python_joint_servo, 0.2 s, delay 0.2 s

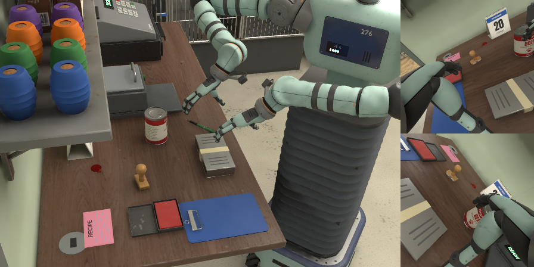R joints 2 85 -21 143 56 -96 128, 341 -361 136, 1 2 -100, 83 -56 0, 81, tips 12 -26 94, 18 105 94, 3 106 95. L joints 90 16 -83 86 -140 54 -119, 446 -193 174, -18 -27 -94, -83 56 0, 81, tips 13 27 94, 18 -105 94, 3 -106 95. Torso joints 239. Camera 1409 244 961, -69 -40 -60, -52 85 4
right.servo_j([0.036, 1.476, -0.372, 2.498, 0.986, -1.684, 2.226])
right.gripper.move(0.081)
right.move_thumb(0.012, -0.026, 0.094)
right.move_index(0.018, 0.105, 0.094)
right.move_middle(0.003, 0.106, 0.095)
left.servo_j([1.574, 0.281, -1.452, 1.508, -2.437, 0.945, -2.080])
left.gripper.move(0.081)
left.move_thumb(0.013, 0.027, 0.094)
left.move_index(0.018, -0.105, 0.094)
left.move_middle(0.003, -0.106, 0.095)
torso.move(0.239)

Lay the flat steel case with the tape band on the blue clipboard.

right.servo_j([0.149, 1.183, -0.547, 2.414, 0.945, -2.011, 2.441])
right.move_thumb(0.012, -0.027, 0.093)
right.move_middle(0.003, 0.106, 0.094)
left.servo_j([1.429, 0.085, -1.471, 1.140, -2.096, 0.636, -2.479])
left.move_thumb(0.013, 0.027, 0.093)
left.move_middle(0.003, -0.106, 0.094)
